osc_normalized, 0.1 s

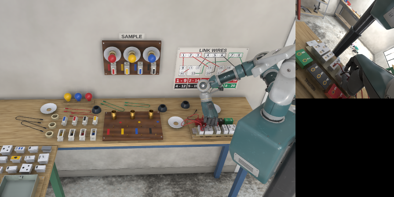R 388 -187 909, -4 3 -100, -93 36 5, 2, tips 18 34 106, 18 59 107, 6 44 72, -10 40 64, -21 40 56. Base. Camera -174 769 1916, 59 -51 -63, -63 -77 3

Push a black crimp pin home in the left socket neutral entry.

[0.000, 0.000, 0.000, 0.000, 0.000, 0.000, 0.87, 0.000, 0.013, 0.001, 0.003, -0.016, 0.003, 0.002, -0.001, 0.009, 0.000, 0.000, 0.000, -0.002, 0.001, 0.011, 0.000, 0.000, 0.000]
